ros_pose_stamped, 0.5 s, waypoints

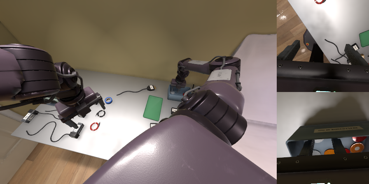R 290 -686 813, 0 0 -100, -82 -58 0, 41. L 374 -38 1121, 0 0 -100, 0 -100 0, 110. Base. Camera 109 -58 1493, 45 -43 -78, -69 -72 0
right_pose: {position: {x: 0.2897, y: -0.6863, z: 0.8125}, orientation: {x: 0.888, y: -0.460, z: 0.000, w: 0.000}}
right_gripper: {position: 0.0411}
left_pose: {position: {x: 0.3739, y: -0.0380, z: 1.1213}, orientation: {x: -1.000, y: 0.000, z: 0.001, w: 0.002}}
left_gripper: {position: 0.1100}
base: {forward: 0.0000, left: 0.0000, turn_left: 0.000}

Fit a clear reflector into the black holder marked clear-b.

right_pose: {position: {x: 0.3020, y: -0.6769, z: 0.8118}, orientation: {x: 0.886, y: -0.463, z: -0.001, w: 0.003}}
right_gripper: {position: 0.0465}
left_pose: {position: {x: 0.3743, y: -0.0375, z: 1.1212}, orientation: {x: -1.000, y: 0.000, z: 0.000, w: 0.001}}
base: {forward: 0.0000, left: -0.0001, turn_left: 0.001}
